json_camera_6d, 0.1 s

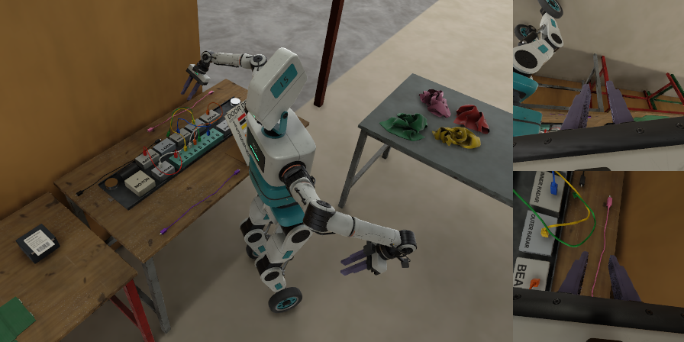R -395 -427 2253, -54 70 47, -72 -67 17, 39. L 322 349 1453, -61 47 63, -18 70 -69, 31. Base. Camera 1496, 5 -69 -72
{"right": {"position": [-0.395, -0.427, 2.253], "rotation": [-0.435, 0.243, -0.867, -0.721, -0.671, 0.174], "gripper": 0.039}, "left": {"position": [0.322, 0.349, 1.453], "rotation": [0.768, 0.542, 0.341, -0.183, 0.697, -0.693], "gripper": 0.031}, "base": [0.000, 0.000, 0.000]}

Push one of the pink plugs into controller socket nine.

{"right": {"position": [-0.366, -0.456, 2.302], "rotation": [-0.518, 0.478, -0.709, -0.768, -0.625, 0.141], "gripper": 0.039}, "left": {"position": [0.322, 0.349, 1.453], "rotation": [0.769, 0.541, 0.341, -0.184, 0.698, -0.692], "gripper": 0.031}, "base": [0.000, 0.000, 0.000]}
